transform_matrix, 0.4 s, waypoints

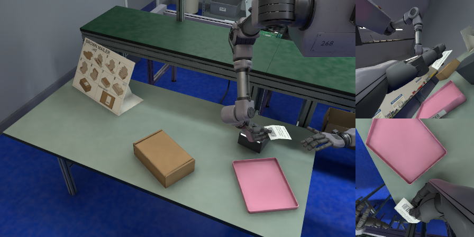R -90 -90 162, -20 97 -11, 2 -10 -99, 0, tips 15 42 124, 21 53 125, 5 51 125, -12 43 56, -28 40 51. L -11 76 128, 26 -76 -59, -7 59 -80, 45, tips 113 -46 54, 26 -106 124, 5 -106 125, -15 -99 122, -39 -101 104. Base. Camera 917 -537 1112, -76 4 -65, 3 100 1
right matrix: 0.979 0.020 -0.203 -0.090 0.204 -0.103 0.974 -0.090 -0.002 -0.994 -0.105 0.162; gripper: 0.000; thumb: 0.015 0.042 0.124; index: 0.021 0.053 0.125; middle: 0.005 0.051 0.125; ring: -0.012 0.043 0.056; little: -0.028 0.040 0.051
left matrix: -0.963 -0.067 0.261 -0.011 -0.249 0.595 -0.765 0.076 -0.104 -0.801 -0.589 0.128; gripper: 0.045; thumb: 0.113 -0.046 0.054; index: 0.026 -0.106 0.124; middle: 0.005 -0.106 0.125; ring: -0.015 -0.099 0.122; little: -0.039 -0.101 0.104
base: 0.000 0.000 0.000

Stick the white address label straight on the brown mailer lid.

right thumb: 0.017 0.056 0.119; index: 0.021 0.048 0.123; middle: 0.005 0.044 0.122; ring: -0.012 0.043 0.055; little: -0.027 0.040 0.051
left matrix: -0.964 -0.067 0.256 -0.012 -0.244 0.597 -0.764 0.077 -0.102 -0.800 -0.592 0.128; index: 0.026 -0.105 0.124; little: -0.040 -0.101 0.104
base: -0.002 -0.014 0.014
